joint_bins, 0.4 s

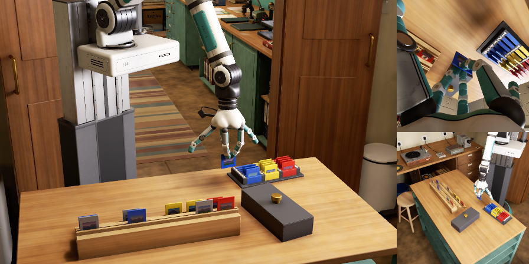R joints -2 46 105 -7 24 -39, 597 9 141, 9 -4 -99, 69 73 3, 148, tips 0 -119 127, 7 -2 145, 69 95 129, -6 9 147, -10 -3 147. Torso joints 860. Base. Camera 1633 -1193 858, -65 66 -38, 72 70 0

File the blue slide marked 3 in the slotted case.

85 134 132 100 117 191 233 128 128 128 128 128 128 128 128 128 128 128 128 128 128 128 128 128 128 128
